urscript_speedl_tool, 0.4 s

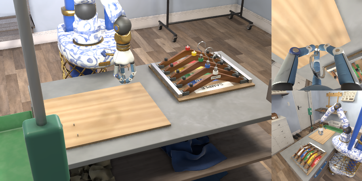R -66 809 1470, 0 100 0, 74 0 68, 11, tips 0 -13 146, 13 7 146, -11 6 146. Base. Camera 921, -1 51 86, 100 2 0

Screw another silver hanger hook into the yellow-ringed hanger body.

speedl(in_tool([-0.011, 0.233, -0.024, 0.00, 0.00, 0.00]), a=5)
rq_move(255)
set_thumb([0.000, 0.000, 0.000])
set_index([0.000, 0.000, 0.000])
set_middle([0.000, 0.000, 0.000])
set_base([0.000, 0.000, 0.000])
